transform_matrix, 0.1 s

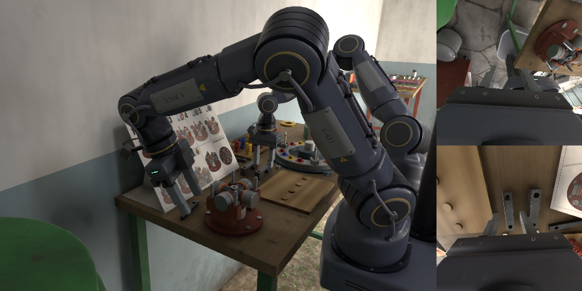R 499 -194 901, 0 0 -100, 100 1 0, 46. L 391 352 1025, -31 -25 -92, 26 -95 17, 54. Base. Camera -25 840 1375, 54 -77 -34, -82 -58 1
right matrix: -0.008 1.000 -0.001 0.499 1.000 0.008 -0.001 -0.194 -0.001 -0.001 -1.000 0.901; gripper: 0.046
left matrix: 0.914 0.261 -0.311 0.391 0.185 -0.950 -0.253 0.352 -0.361 0.174 -0.916 1.025; gripper: 0.054
base: 0.000 0.000 0.000

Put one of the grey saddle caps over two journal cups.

right matrix: -0.008 1.000 0.000 0.498 1.000 0.008 -0.001 -0.195 -0.001 0.000 -1.000 0.890; gripper: 0.032
left matrix: 0.914 0.261 -0.311 0.391 0.185 -0.950 -0.252 0.352 -0.361 0.173 -0.916 1.025
